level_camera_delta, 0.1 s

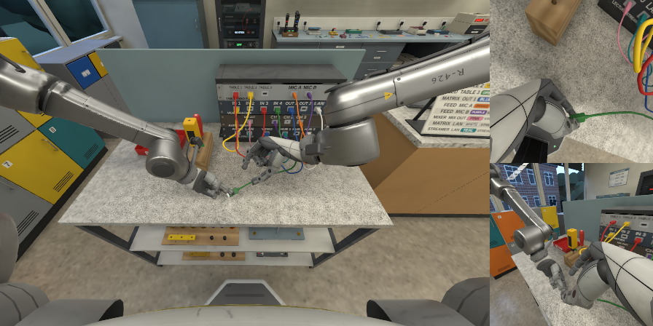R 15 338 270, -59 77 -23, -46 -8 89, 20, tips 14 25 134, 17 76 135, 7 46 80, -11 44 71. L -53 476 294, 86 46 -23, 33 -83 -45, 0, tips 17 -41 134, 18 -62 135, 7 -48 68, -11 -47 61. Base. Head 0 48. Camera 1411, 0 74 67, 100 0 0

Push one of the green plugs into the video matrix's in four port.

R489530500500496501500t500500500i500499500m500500500r500500500 L495495497484504488500t504470486i505529485m500500500r500499500 B500500500 E500499
